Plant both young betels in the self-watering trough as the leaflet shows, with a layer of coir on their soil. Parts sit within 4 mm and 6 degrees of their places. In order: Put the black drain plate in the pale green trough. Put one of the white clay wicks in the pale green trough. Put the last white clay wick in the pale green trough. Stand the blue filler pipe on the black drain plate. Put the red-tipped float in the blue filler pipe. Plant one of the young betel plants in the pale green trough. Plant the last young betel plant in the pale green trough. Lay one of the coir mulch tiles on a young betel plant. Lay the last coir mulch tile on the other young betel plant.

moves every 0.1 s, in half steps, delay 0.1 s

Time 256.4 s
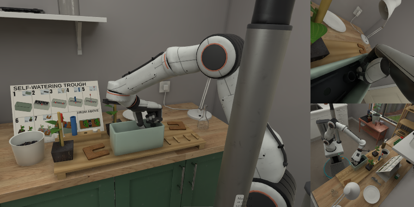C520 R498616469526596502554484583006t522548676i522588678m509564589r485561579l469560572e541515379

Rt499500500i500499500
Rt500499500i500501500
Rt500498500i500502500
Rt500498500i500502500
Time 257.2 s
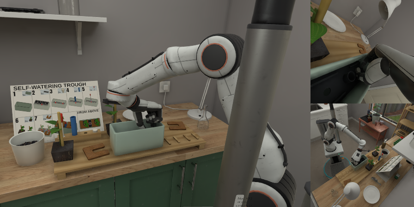C520 R498616469526596502554484583012t522544676i522591678m509563590r485560580l468559573e541515379

R504472499i500499500m500500503r500499503l501500502
R503452497t500495500i500503500r500499505l501500502
R501436497i499504500m500498509r500499506l502497507
R502430499t499495500i499505500m500499508r500499506
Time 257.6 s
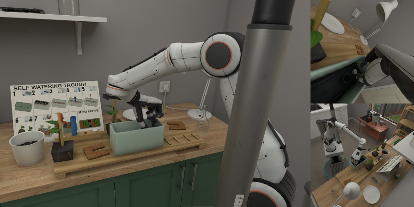C520 R499610468526597502554484583016t522540676i522592678m509563593r486559584l469559575e543514377

R502428499t499496500i499505500m500501506r500499507l500500504
R502440499m500500503r500499504l500500503
R502452499t500498500m500500503r500500503
R502472499m500500503
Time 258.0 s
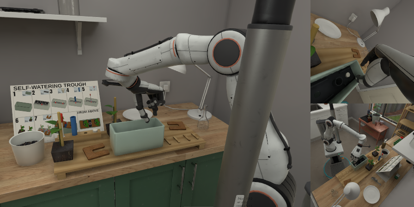C520 R498596468526597502554484583024t521535676i521599678m509562601r486557592l469557582e547512375

R502488499m500500503r500500501l501499502
hold
hold
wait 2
R504500499
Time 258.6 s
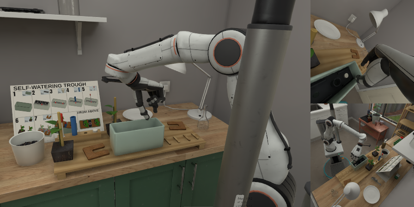C520 R498592469526596502554484583025t521534676i521599678m509561605r486557594l470555584e547511374

hold
hold
R502498499
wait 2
Rt500494501i500507501
Rt499480503i499522503
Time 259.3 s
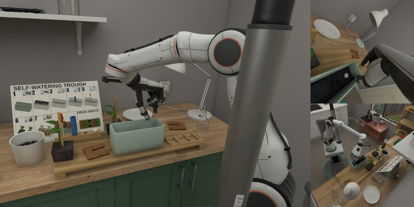C520 R499593469526596502554484583025t521534676i521600678m509561605r486557594l470555584e547512374

Rt501469502i500538500
Rt500459498i500538497
Rt501470496i501525495
hold
